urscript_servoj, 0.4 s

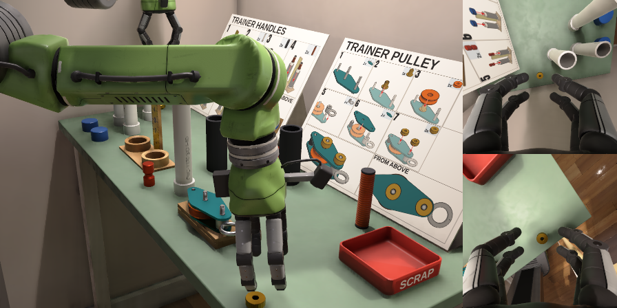R joints 12 -26 47 71 149 101 -119, 433 -269 69, 13 -3 -99, -24 -97 0, 58, tips 19 -37 147, 18 37 146, -18 37 147, -18 -37 147. L joints 63 5 37 68 123 147 70, 286 592 194, 1 -4 -100, -98 -20 0, 36, tips 18 26 147, 18 -26 147, -18 -26 147, -18 26 147. Torso joints 816. Base. Camera 325 -807 455, 10 92 -39, 99 -11 0
servoj([0.2028, -0.4507, 0.8162, 1.2322, 2.5953, 1.7670, -2.0824]) # right
rq_move(137) # right
set_thumb([0.019, -0.037, 0.147]) # right
set_index([0.018, 0.037, 0.146]) # right
set_middle([-0.018, 0.037, 0.147]) # right
set_ring([-0.018, -0.037, 0.147]) # right
servoj([1.1077, 0.0850, 0.6474, 1.1924, 2.1382, 2.5627, 1.2156]) # left
rq_move(183) # left
set_thumb([0.018, 0.026, 0.147]) # left
set_index([0.018, -0.026, 0.147]) # left
set_middle([-0.018, -0.026, 0.147]) # left
set_ring([-0.018, 0.026, 0.147]) # left
set_torso([0.816])
set_base([0.000, 0.000, 0.0000])

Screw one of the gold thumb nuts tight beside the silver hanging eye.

servoj([0.2186, -0.4452, 0.8067, 1.2291, 2.6034, 1.7402, -2.0987]) # right
set_index([0.018, 0.038, 0.146]) # right
rq_move(182) # left
set_base([0.000, 0.000, -0.0002])
